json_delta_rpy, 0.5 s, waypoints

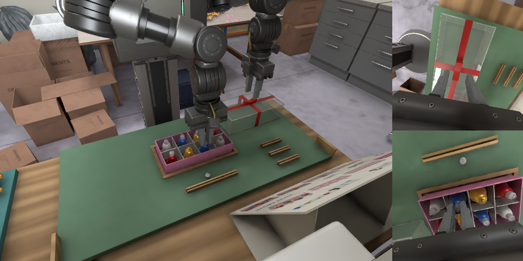R 524 -2 79, 0 0 -100, 3 -100 0, 13. L 412 228 134, 0 0 -100, 100 4 0, 36. Base. Camera 963 -211 540, -70 29 -66, 38 93 0

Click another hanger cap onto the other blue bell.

{"right": {"position": {"x": 0.8, "y": 0.6, "z": -2.0}, "rotation": {"roll": 0.0, "pitch": 0.1, "yaw": 0.8}, "grip": 0.24}, "left": {"position": {"x": 0.7, "y": 0.4, "z": 0.0}}, "base": {"forward": -0.1, "left": 0.0, "turn_left": 0.0}}
